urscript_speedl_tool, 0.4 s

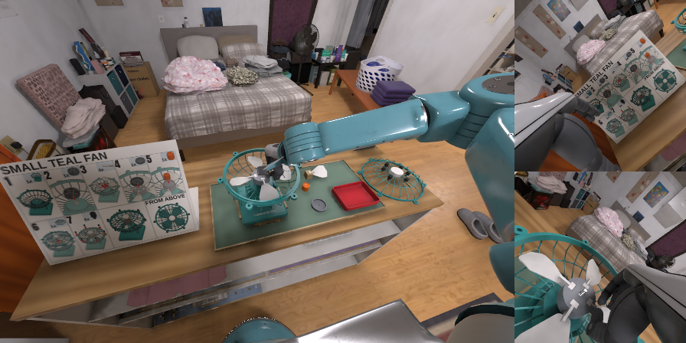R 47 390 374, -1 100 5, -26 -5 96, 1, tips 18 35 106, 19 58 107, 6 43 74. L -467 233 26, 0 100 0, 25 0 -97, 96, tips 15 12 123, 21 -106 124, 4 -106 125. Base. Head -14 46. Camera 550, 0 72 70, 100 0 0

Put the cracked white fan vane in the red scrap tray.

speedl(in_tool([-0.001, 0.000, 0.005, 0.00, 0.00, 0.00]), a=5) # right
rq_move(255) # right
set_thumb([0.001, 0.002, 0.003]) # right
set_index([0.000, 0.000, 0.000]) # right
set_middle([0.000, 0.000, 0.000]) # right
speedl(in_tool([0.000, 0.000, 0.000, 0.00, 0.00, 0.00]), a=5) # left
rq_move(0) # left
set_thumb([0.000, 0.000, 0.000]) # left
set_index([0.000, 0.000, 0.000]) # left
set_middle([0.000, 0.000, 0.000]) # left
set_base([0.000, 0.000, 0.000])
set_head([0.00, 0.00])
